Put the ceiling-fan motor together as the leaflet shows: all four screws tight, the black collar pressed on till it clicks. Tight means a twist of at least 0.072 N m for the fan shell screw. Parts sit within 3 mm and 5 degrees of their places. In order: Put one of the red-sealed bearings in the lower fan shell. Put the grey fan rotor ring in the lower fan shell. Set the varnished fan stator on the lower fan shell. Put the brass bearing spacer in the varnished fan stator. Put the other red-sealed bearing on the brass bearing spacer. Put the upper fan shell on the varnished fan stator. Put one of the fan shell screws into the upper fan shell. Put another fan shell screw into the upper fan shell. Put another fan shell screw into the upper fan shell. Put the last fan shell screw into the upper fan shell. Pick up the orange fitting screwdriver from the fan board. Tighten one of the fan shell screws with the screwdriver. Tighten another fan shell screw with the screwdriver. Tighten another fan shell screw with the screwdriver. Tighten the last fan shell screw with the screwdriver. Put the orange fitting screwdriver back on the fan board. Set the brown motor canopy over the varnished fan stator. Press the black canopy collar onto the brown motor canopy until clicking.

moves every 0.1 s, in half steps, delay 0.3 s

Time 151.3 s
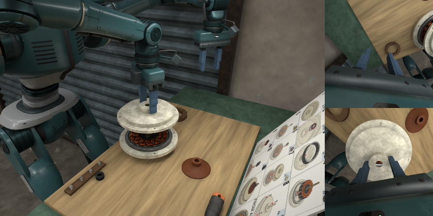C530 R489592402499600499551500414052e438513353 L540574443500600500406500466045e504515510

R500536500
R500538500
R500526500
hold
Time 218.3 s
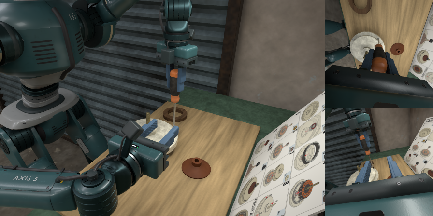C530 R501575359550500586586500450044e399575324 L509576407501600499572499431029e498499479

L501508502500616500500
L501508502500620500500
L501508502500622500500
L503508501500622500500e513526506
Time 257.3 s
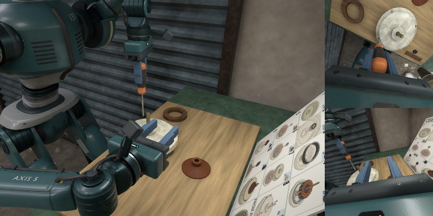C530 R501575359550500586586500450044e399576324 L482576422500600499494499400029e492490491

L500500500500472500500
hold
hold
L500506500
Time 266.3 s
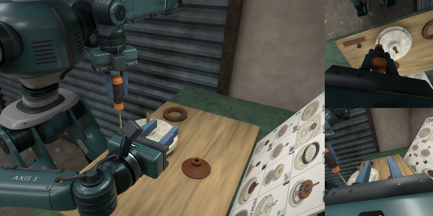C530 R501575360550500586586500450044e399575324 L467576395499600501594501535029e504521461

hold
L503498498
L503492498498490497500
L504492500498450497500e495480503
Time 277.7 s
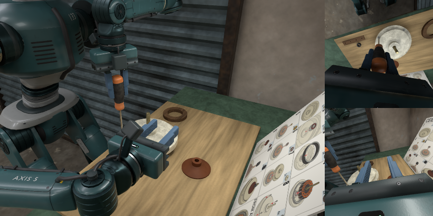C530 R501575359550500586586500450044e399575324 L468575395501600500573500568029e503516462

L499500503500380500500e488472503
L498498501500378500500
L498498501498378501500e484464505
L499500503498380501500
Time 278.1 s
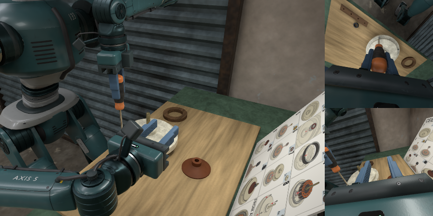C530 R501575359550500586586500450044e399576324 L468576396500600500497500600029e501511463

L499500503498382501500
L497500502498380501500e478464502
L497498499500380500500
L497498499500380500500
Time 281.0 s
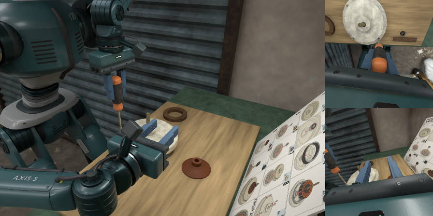C530 R501575360550500586586500450044e399575324 L467576396499600500414500450029e491495463

L506506499500622500500e524536502
L506506499500620500500
L505506497499622498500
L505506497499622498500
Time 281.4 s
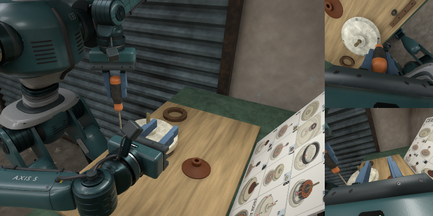C530 R501575360550500586586500450044e399575324 L467576396499600501403499523029e497503463

L505506497499622498500e515530498
L505506497499620498500
L505506497499620498500
L505506497499622498500
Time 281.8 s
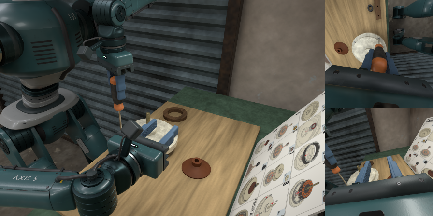C530 R501575360550500586586500450044e399575324 L468577396499600501455499589029e500509463

L503506498499622498500e509524499
L503506498499622498500
L503506498499622498500
L503506498499614498500
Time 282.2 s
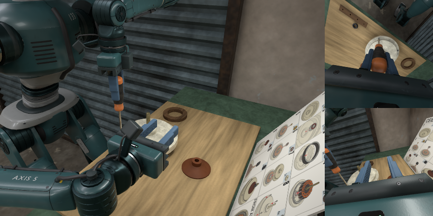C530 R501575359550500586586500450044e399576324 L468577395499600501539499592029e503515462

L503500498498574497500
L502492499500520496500
L503492498500458496500e494478501
L504494500498410497500e491468505
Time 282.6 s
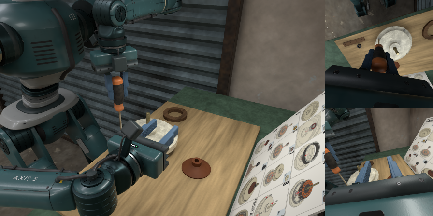C530 R501575360550500586586500450044e399576324 L467577395499600500593501535029e504520462

L501498502497384499500
L501498502498380501500
L501500502498380501500e490474503
L501500502498380501500
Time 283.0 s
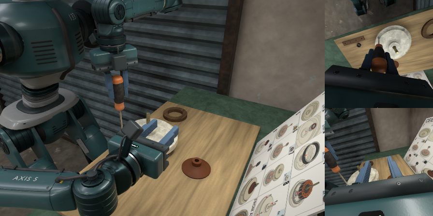C530 R501575359550500586586500450044e399576324 L468576395501600500566500575029e503515462

L499500503498380501500
L499498503500380500500e486468504
L498498501500380500500
L498500501498378501500
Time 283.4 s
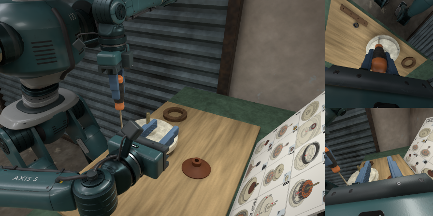C530 R501575359550500586586500450044e399576324 L468576396500600500496500600029e501510463

L498500501498380501500e481466504
L497500502498382501500
L496498500498382501500
L496500500500380500500e471462499
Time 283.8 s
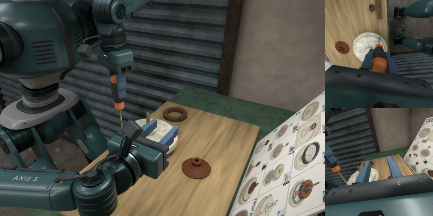C530 R501575359550500586586500450044e399576324 L468576396500600500415500552029e497504464

L497500499500380500500
L499498498500380500500
L499498498498380501500e466460497
L499500498498380501500
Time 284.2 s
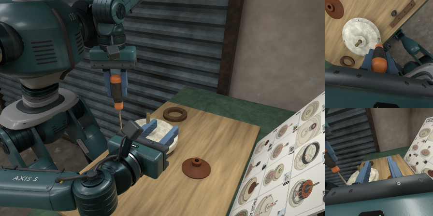C530 R501575360550500586586500450044e399576324 L467576396500600500402500480029e492496463

L497500499500380500500
L497500499500380500500
L499498498500380500500
L499500498500388500500e447466490
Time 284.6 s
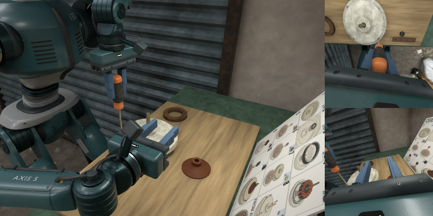C530 R501575359550500586586500450044e399575324 L467576396500600500461499408029e484488462

L500500500500428500500
L500500500500472500500
hold
hold
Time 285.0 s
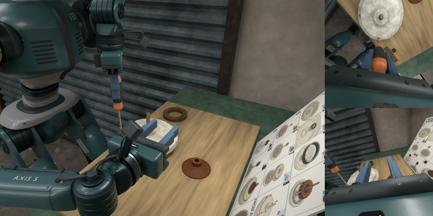C530 R501575359550500586586500450044e399576324 L467576395500600499533499406029e475482460

L498506501
L498512501500508500500
L501512502500548500500
L501508502500592500500
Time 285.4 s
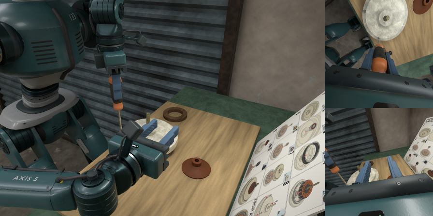C530 R501575359550500586586500450044e399576324 L467576395500600499535499406029e475482460

L503508501500618500500
L503506501500622500500
L504506502500622500500
L504506502500620500500
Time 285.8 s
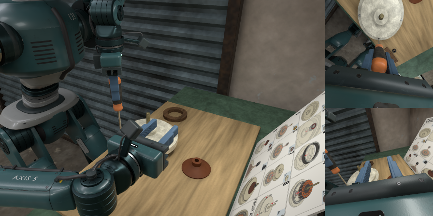C530 R501575360550500586586500450044e399576324 L467577396500600500483500402029e481486461

L505506501500622500500e538538505
L504506500500622500500
L506506499500622500500
L506506499499622498500
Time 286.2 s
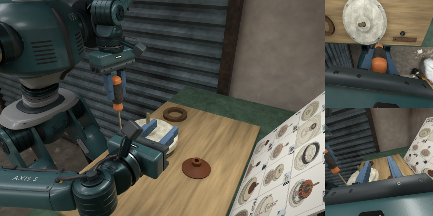C530 R501575360550500586586500450044e399575324 L467577396500600500414500449029e490494463

L506506499499622498500e524536502
L506506499499622498500
L505506497499622498500
L505506497499622498500e518532499
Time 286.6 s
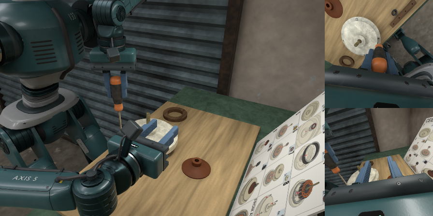C530 R501575360550500586586500450044e399576324 L467577396499600501403499523029e496502463

L505506497499622498500
L505506497499622498500
L505506497499620498500
L505506497499620498500e510526497
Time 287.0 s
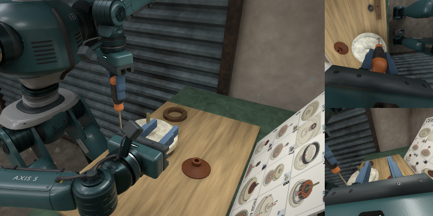C530 R501575360550500586586500450044e399575324 L468577396499600501465499594029e500509463

L503506498499622498500
L502506496501622497500
L502506496501622497500
L503506498501614497500e507522496
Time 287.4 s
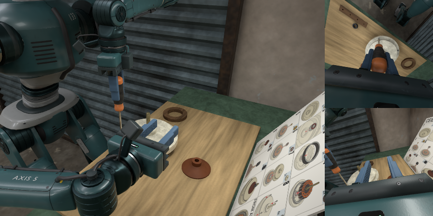C530 R501575360550500586586500450044e399576324 L468577396499600500548500588029e502515462

L504506500499572498500
L504506500499530498500
hold
hold
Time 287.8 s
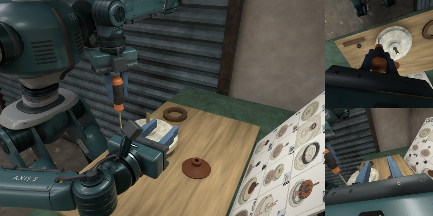C530 R501575359550500586586500450044e399575324 L467577395499600500594501533029e504519462

L502500499
L504494500498492497500
L504492500498452497500
L504494500498408497500e492476502
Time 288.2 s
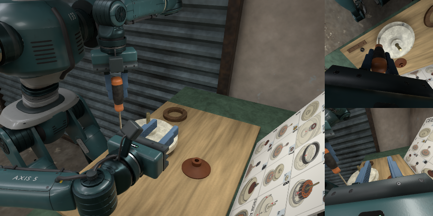C530 R501575359550500586586500450044e399575324 L467577395499600500595501530029e504519462

L501498502499384498500
L501498502500380500500e489468504
L501498502498380501500
L501500502498380501500
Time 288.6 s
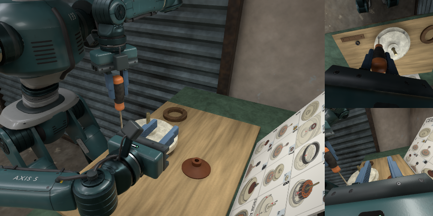C530 R501575359550500586586500450044e399576324 L468576395500600500558500582029e503516462

L499500503498380501500
L498500501498380501500e485468502
L498498501500380500500
L497498502500380500500
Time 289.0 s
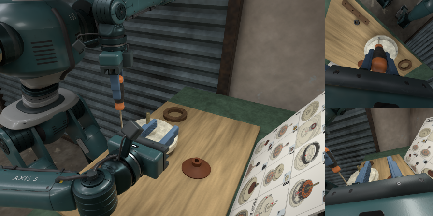C530 R501575359550500586586500450044e399576324 L468576396500600500485500599029e501510463

L497500502498380501500e480466502
L498500501498380501500
L498500501498380501500
L497500499500380500500e471462499
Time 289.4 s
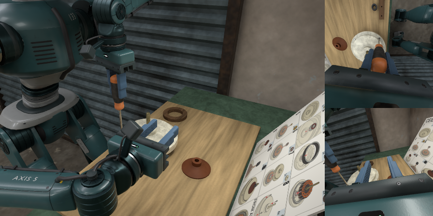C530 R501575359550500586586500450044e399576324 L468576396500600500415500553029e497503464

L497500499500380500500
L497498499500380500500
L497500499498380501500
L497500499498382501500e459458494
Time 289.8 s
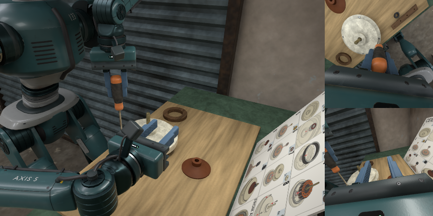C530 R501575359550500586586500450044e399576324 L467576396500600500409500459029e491496463

L497500499500380500500
L499498498500380500500
L499500498500380500500
L499498498500390500500
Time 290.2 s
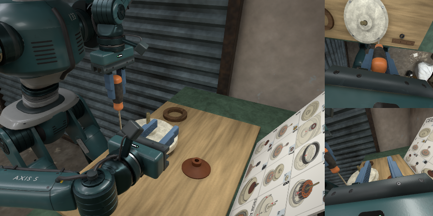C530 R501575359550500586586500450044e399575324 L467576396500600500472500404029e483487462

L499498498500428500500
hold
L500502500500496500500
L500500500
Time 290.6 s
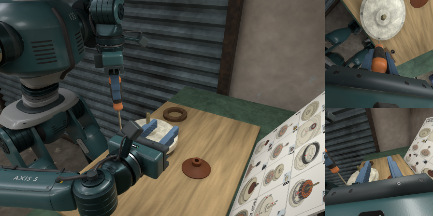C530 R501575359550500586586500450044e399575324 L467576395500600499533499406029e475482460

L500500500
L500506500
L500512500500506500500
L499512503500542500500
L501508502500582500500
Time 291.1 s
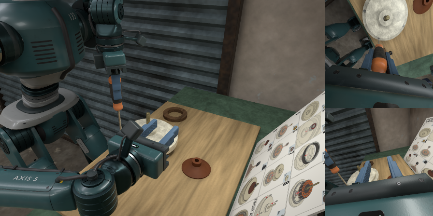C530 R501575360550500586586500450044e399575324 L467576395500600499535499406029e475482460

L501508502500604500500
L503508501500610500500
L504508502500608500500
L504506502500608500500e537534508
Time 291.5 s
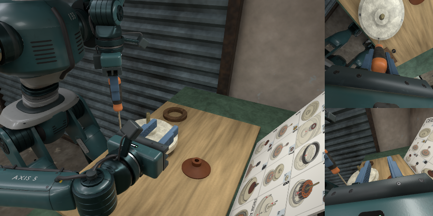C530 R501575360550500586586500450044e399575324 L467577396500600500498500400029e481486461

L505506501500608500500
L504506500500610500500
L504506500500608500500
L504506500499610498500e527532502
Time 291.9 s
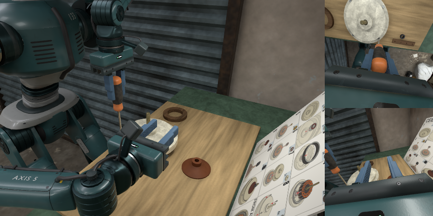C530 R501575360550500586586500450044e399576324 L467577396500600500422500437029e489493463

L504506500499610498500
L506506499499608498500
L506506499499610498500
L506506499499602498500
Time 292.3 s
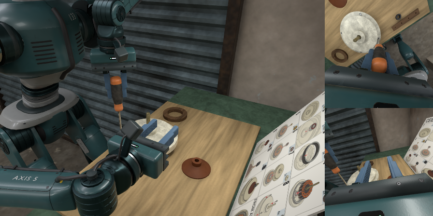C530 R501575360550500586586500450044e399575324 L467577396499600500400499509029e495499463

L503506498499568498500
L503506498
hold
hold
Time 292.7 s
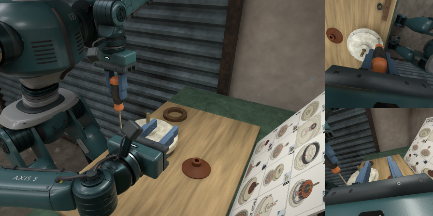C530 R501575360550500586586500450044e399575324 L468577396499600500424499565029e499506463

L502504499499496498500e496492500
L502502499499490498500
L502492499499492498500
L502480499499490498500
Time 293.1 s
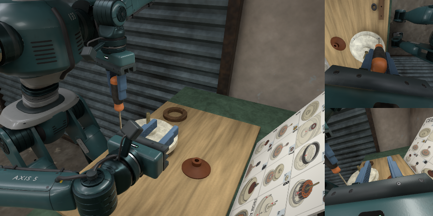C530 R501575360550500586586500450044e399575324 L468577396499600501426499567029e498505463

L502466499499458498500
L500464500499420498500
L507478496500400500500e475462505
L517492490498394501500
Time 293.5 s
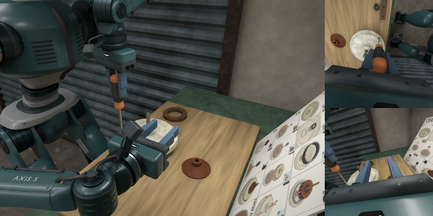C530 R501575359550500586586500450044e399575324 L468573396500600500417499556029e497503464

L528498481498396501500
L537500476500396500500
L544500472500396500500
L547500470500396500500e479484480
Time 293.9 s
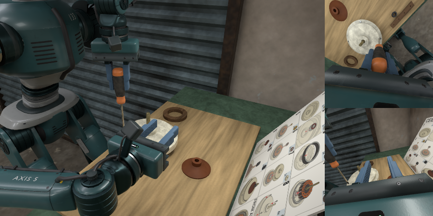C530 R501575359550500586586500450044e399576324 L471570394499600500401499485029e493496464

L552498469500394500500
L552498469499394498500
L547500470499396498500
L544500472500396500500
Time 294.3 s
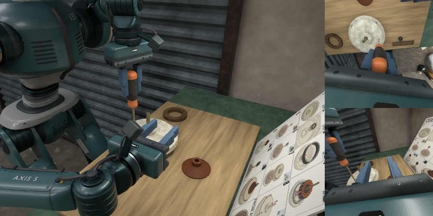C530 R501575359550500586586500450044e399575324 L481570388499600500439500421029e489494460

L537500476500396500500
L530502480500396500500
L518508487499396498500e492504486
L510516494499396498500e503510493
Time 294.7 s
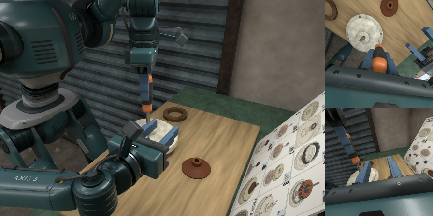C530 R501575359550500586586500450044e399575324 L491570381500600500519500402029e485494454

L503522498500396500500e498504492
L502520499500402500500
L499512498500438500500
L500504500500476500500
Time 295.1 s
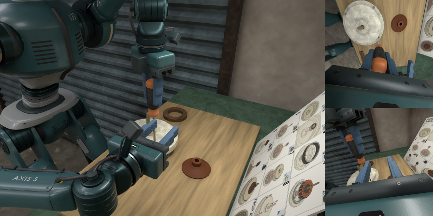C530 R501575360550500586586500450044e399575324 L493573380500600500575500434029e484495452

hold
hold
L500500500
L501504502
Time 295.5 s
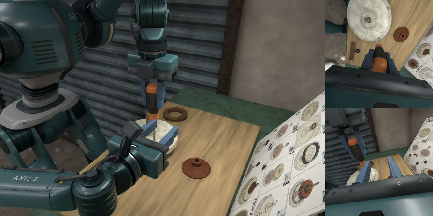C530 R501575359550500586586500450044e399575324 L493575380500600500590500457029e482494450

L501510502
L501514502500508500500
L500510500500548500500
L500512500500590500500
L500510500500614500500
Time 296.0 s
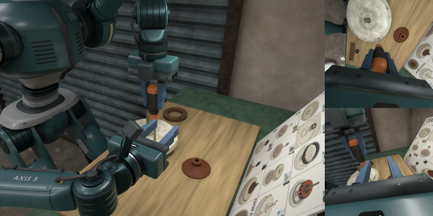C530 R501575360550500586586500450044e399575324 L494576380501600500589499455029e482494450

L501510502500620500500
L501510502500620500500
L501510502500620500500
L504510502498622501500
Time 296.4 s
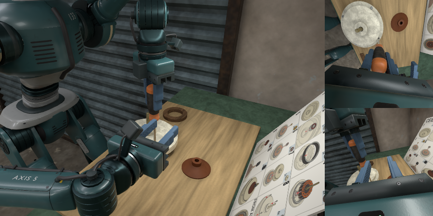C530 R501575360550500586586500450044e399575324 L493576380500600500527500404029e488498452

L504510502498620501500
L504510502500620500500e519524508
L503510501499622498500
L504508500499620498500
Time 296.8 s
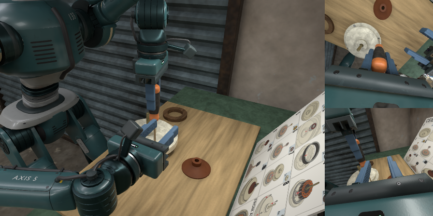C530 R501575360550500586586500450044e399575324 L493576381499600500445500417029e494504455

L504508500500620500500
L506508499500620500500
L504508500499622498500
L504508500499620498500e512520504
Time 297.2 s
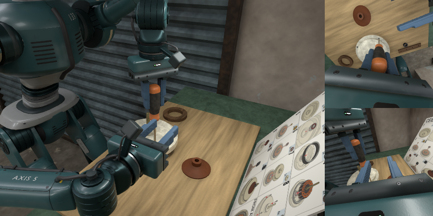C530 R501575360550500586586500450044e399576324 L493576381499600500403499476029e497509456

L506508499500620500500e508518502
L506508499500620500500
L505508497499620498500
L503508498499620498500
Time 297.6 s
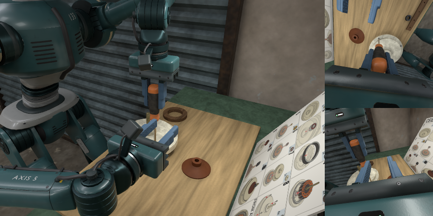C530 R501575360550500586586500450044e399575324 L494576381499600501419499558029e499514456

L503508498499622498500
L503508498499622498500
L503508498499620498500e505514497
L502508496501620497500e503514498
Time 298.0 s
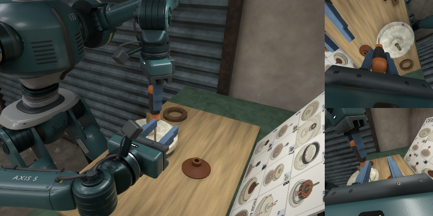C530 R501575360550500586586500450044e399576324 L494576381499600500491499600029e501518456

L502508496501612497500e503514498
L503508498501574497500e502510499
L504508500499530498500
hold
